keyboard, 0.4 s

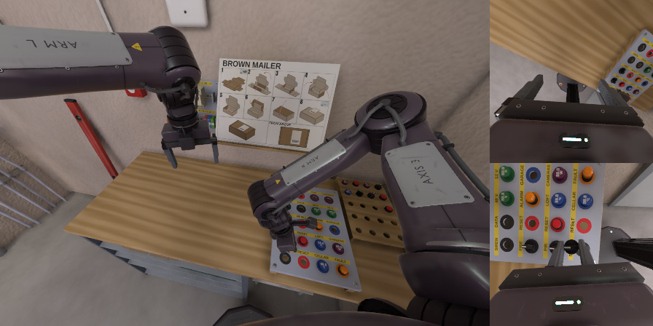R 167 592 218, 42 91 -2, -7 1 -100, 27. L -146 333 355, 0 100 0, 98 0 18, 110. Base. Camera 733, 0 69 72, 100 0 0

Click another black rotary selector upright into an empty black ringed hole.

R> a16 f18 s23 e1 x27
